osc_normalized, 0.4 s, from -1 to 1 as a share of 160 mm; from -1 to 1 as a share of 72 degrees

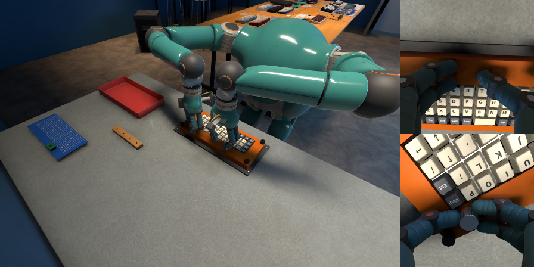R 498 -100 26, 1 -1 -100, 46 89 -1, 13, tips 0 -16 130, 12 12 131, -12 16 131. L 504 32 42, 0 0 -100, 1 -100 0, 24, tips 0 21 145, 12 -20 146, -12 -20 146. Base. Camera 887 257 501, -56 -46 -69, -64 76 1

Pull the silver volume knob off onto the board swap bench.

[-0.003, -0.001, -0.003, 0.003, 0.005, 0.007, 1.00, 0.000, 0.080, -0.058, 0.000, -0.058, -0.044, 0.000, -0.087, -0.040, 0.000, 0.000, 0.000, 0.000, 0.000, 0.000, 0.60, 0.000, 0.011, 0.006, 0.000, 0.000, 0.000, 0.000, 0.000, 0.000, 0.000, 0.000, 0.000]
